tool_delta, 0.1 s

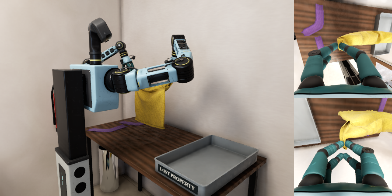R 173 100 1236, 0 94 34, -64 -26 72, 0, tips 18 -4 131, 19 11 132, -19 6 132, -19 -5 132. L -122 101 1532, 34 94 -6, 60 -26 -76, 0, tips 19 -3 129, 19 -18 131, -19 -40 131, -19 37 131. Base. Camera 562, 0 18 98, 100 0 0

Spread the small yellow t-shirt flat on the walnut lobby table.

R500497499500500500500t500512494i500482492m500482490r500519490 L501497499500500500501t500493497i500516494m500499500r500500500 B500500500
